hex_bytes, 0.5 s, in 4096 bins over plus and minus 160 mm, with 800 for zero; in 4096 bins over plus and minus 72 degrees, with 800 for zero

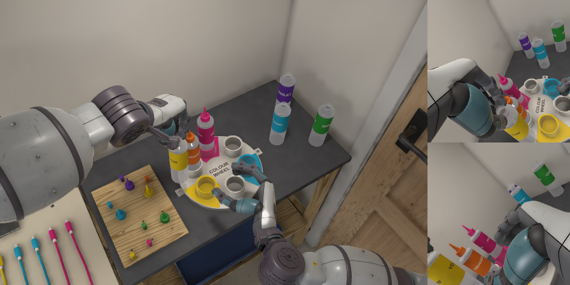R 27 808 465, -78 20 60, 61 0 79, 62, tips 21 16 153, 34 99 154, 9 99 154. L -104 696 519, 4 100 5, -35 6 -94, 8, tips 21 -43 152, 34 -77 155, 8 -66 151. Base. Camera 1757, -1 81 59, 100 1 0

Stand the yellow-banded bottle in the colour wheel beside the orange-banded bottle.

80080080080080080079B800800800800800800800800800ADF7458C1800800800FFF80284481D80C7DA80B7FE7EB80E800800800
